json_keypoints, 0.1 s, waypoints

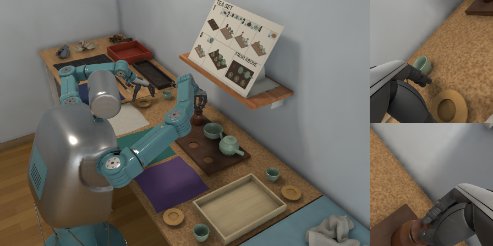R 731 48 110, 0 0 -100, 98 19 0, 8, tips 15 33 124, 21 55 126, 4 57 125. L 581 364 55, 0 0 -100, -100 9 0, 96, tips 15 13 123, 21 -103 125, 4 -108 124. Base. Camera -155 -1162 1098, 45 67 -59, 84 -55 1
{"right": {"points": [730.5, 48.3, 229.6, 717.3, 45.8, 109.6, 744.3, 50.9, 109.6], "thumb": [15.3, 33.5, 123.9], "index": [20.7, 55.3, 125.6], "middle": [4.0, 56.7, 124.9]}, "left": {"points": [580.6, 364.6, 175.4, 522.8, 369.3, 55.4, 638.3, 359.3, 55.4], "thumb": [15.3, 13.3, 122.6], "index": [20.8, -103.2, 125.0], "middle": [4.1, -107.5, 124.4]}, "base": [0.0, 0.0, 0.000]}

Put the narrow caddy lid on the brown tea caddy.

{"right": {"points": [730.5, 48.9, 224.3, 721.0, 46.6, 104.3, 740.7, 50.1, 104.3], "thumb": [16.1, 42.2, 121.5], "index": [20.7, 48.4, 122.6], "middle": [4.3, 53.8, 123.7]}, "left": {"points": [580.7, 363.2, 175.5, 522.8, 369.9, 55.7, 638.1, 358.6, 55.3], "thumb": [15.2, 13.5, 122.9], "index": [20.9, -107.0, 123.5], "middle": [4.1, -107.6, 124.3]}, "base": [0.1, -0.1, 0.000]}
